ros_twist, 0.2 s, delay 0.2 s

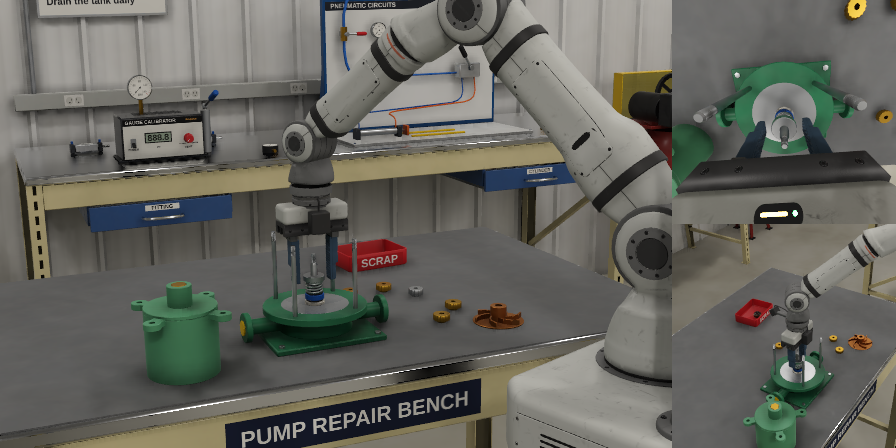R 631 122 104, 0 0 -100, -32 -95 0, 52. Camera -557 1069 544, 74 -63 -23, -65 -76 -2

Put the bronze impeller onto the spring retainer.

twist: {linear: {x: 0.004, y: 0.003, z: 0.136}, angular: {x: 0.00, y: 0.00, z: 0.00}}
gripper: {position: 0.052}
